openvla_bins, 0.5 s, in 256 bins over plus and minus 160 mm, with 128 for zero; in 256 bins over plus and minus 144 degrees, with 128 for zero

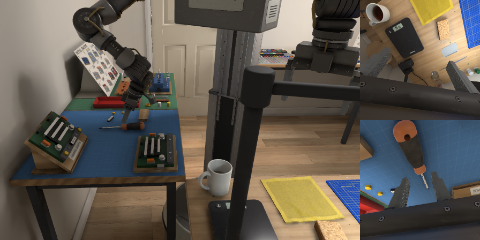R -241 -10 1147, -41 81 43, -1 46 -89, 42. L 294 -41 572, -1 88 47, 81 29 -51, 110. Camera 590, 2 -88 -47

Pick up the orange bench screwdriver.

126 131 130 128 126 129 98 128 128 128 128 128 128 255
